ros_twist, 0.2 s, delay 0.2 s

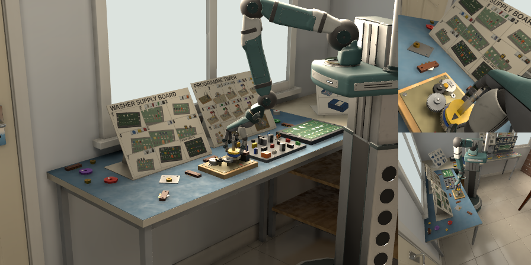R 428 -132 856, 13 18 -98, 76 -65 -2, 28, tips 15 16 124, 15 75 125, 6 45 63. Base. Camera 1108 1939 1625, -24 -92 -31, -97 25 -1

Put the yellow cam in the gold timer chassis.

twist: {linear: {x: 0.000, y: 0.000, z: 0.000}, angular: {x: 0.00, y: 0.00, z: 0.00}}
gripper: {position: 0.028}
thumb: {thumb_x: -0.005, thumb_y: -0.058, thumb_z: 0.004}
index: {index_x: -0.005, index_y: 0.054, index_z: 0.003}
middle: {middle_x: 0.000, middle_y: 0.000, middle_z: 0.000}
cmd_vel: {linear: {x: 0.000, y: 0.000}, angular: {z: 0.00}}
